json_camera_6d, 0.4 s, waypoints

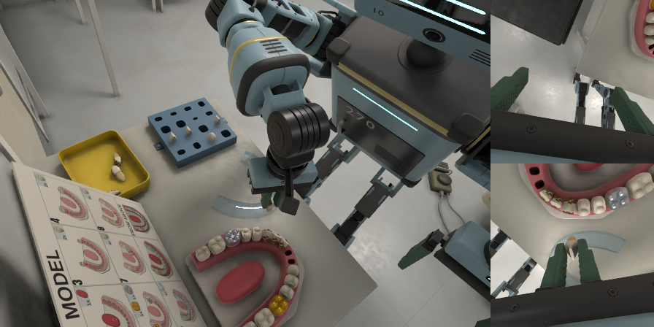R 53 75 598, -11 60 79, -97 9 -21, 16. L 288 188 431, -12 60 79, -67 -63 38, 110. Base. Camera 644, 12 -60 -79
{"right": {"position": [0.053, 0.075, 0.598], "rotation": [0.200, 0.796, -0.572, -0.973, 0.093, -0.211], "gripper": 0.016}, "left": {"position": [0.288, 0.188, 0.431], "rotation": [-0.730, 0.485, -0.481, -0.673, -0.632, 0.384], "gripper": 0.110}, "base": [0.000, 0.000, 0.000]}

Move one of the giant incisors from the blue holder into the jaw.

{"right": {"position": [0.103, 0.159, 0.561], "rotation": [0.108, 0.797, -0.594, -0.987, 0.016, -0.158], "gripper": 0.000}, "left": {"position": [0.289, 0.188, 0.431], "rotation": [-0.730, 0.485, -0.481, -0.673, -0.632, 0.384], "gripper": 0.110}, "base": [0.000, 0.000, 0.000]}
